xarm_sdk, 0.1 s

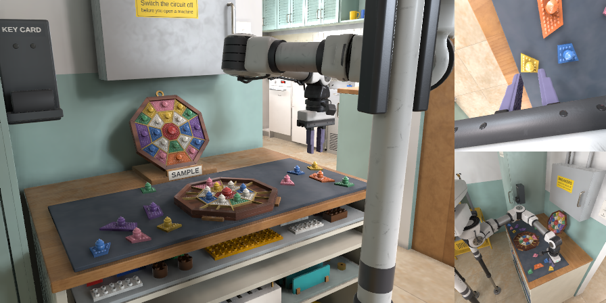R 724 -89 74, 0 1 -100, -19 98 1, 25. Base. Camera -309 513 365, 93 -29 -24, -30 -95 -3
arm.set_servo_cartesian([724.1, -88.6, 74.4, 179.5, 0.0, -169.0])
arm.set_gripper_position(196)
base.move(0.0, 0.0, 0.0)

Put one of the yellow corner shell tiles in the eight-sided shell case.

arm.set_servo_cartesian([724.4, -89.2, 62.3, 179.7, -0.1, -169.3])
base.move(0.1, 0.0, 0.0)
